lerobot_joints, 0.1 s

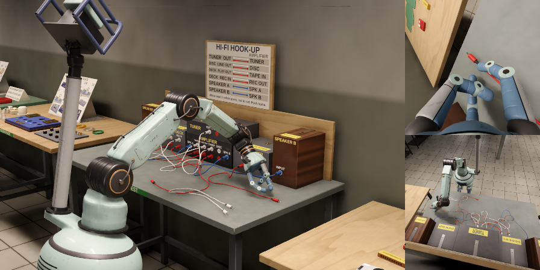R joints -2 42 71 -49 70 -61, 580 -157 48, -4 -71 -70, 4 70 -71, 28, tips 0 28 102, 16 9 146, -17 9 147. Torso joints 164. Base. Camera -931 -1426 745, 66 72 -24, 74 -68 0
{"j1.pos": -2.0, "j2.pos": 41.8, "j3.pos": 71.1, "j4.pos": -49.2, "j5.pos": 70.5, "j6.pos": -60.9, "grip.pos": 20, "thumb_x.pos": 0.0, "thumb_y.pos": 28.1, "thumb_z.pos": 102.3, "index_x.pos": 16.5, "index_y.pos": 9.4, "index_z.pos": 146.1, "middle_x.pos": -16.6, "middle_y.pos": 9.3, "middle_z.pos": 146.9, "t1.pos": 164.2, "forward.pos": 0.0, "left.pos": 0.0, "turn_left.pos": 0.0}

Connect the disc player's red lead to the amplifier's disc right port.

{"j1.pos": -0.1, "j2.pos": 42.0, "j3.pos": 73.5, "j4.pos": -50.9, "j5.pos": 66.6, "j6.pos": -60.6, "grip.pos": 20, "thumb_x.pos": 0.0, "thumb_y.pos": 28.0, "thumb_z.pos": 102.1, "index_x.pos": 16.4, "index_y.pos": 9.5, "index_z.pos": 146.2, "middle_x.pos": -16.2, "middle_y.pos": 9.3, "middle_z.pos": 146.1, "t1.pos": 164.2, "forward.pos": -0.1, "left.pos": 0.0, "turn_left.pos": 0.0}
